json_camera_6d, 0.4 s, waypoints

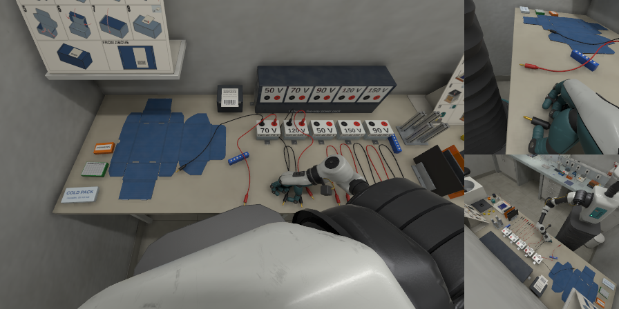R 187 164 730, -22 80 56, -89 -40 22, 19, tips 17 22 107, 17 68 108, 6 44 74, -10 40 66, -21 39 60. Base. Head -20 60. Camera 714, 0 -49 -87
{"arm": {"position": [0.187, 0.164, 0.730], "rotation": [-0.399, 0.451, -0.799, -0.890, -0.399, 0.220], "gripper": 0.019, "thumb": [0.017, 0.022, 0.107], "index": [0.017, 0.068, 0.108], "middle": [0.006, 0.044, 0.074], "ring": [-0.010, 0.040, 0.066], "little": [-0.021, 0.039, 0.060]}, "base": [0.000, 0.000, 0.000], "head": [-0.350, 1.051]}

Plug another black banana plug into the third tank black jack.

{"arm": {"position": [0.194, 0.169, 0.731], "rotation": [-0.398, 0.451, -0.799, -0.891, -0.396, 0.221], "gripper": 0.010, "thumb": [0.018, 0.028, 0.106], "index": [0.019, 0.060, 0.108], "middle": [0.006, 0.044, 0.074], "ring": [-0.010, 0.040, 0.066], "little": [-0.021, 0.039, 0.060]}, "base": [0.000, 0.000, 0.000], "head": [-0.350, 1.051]}
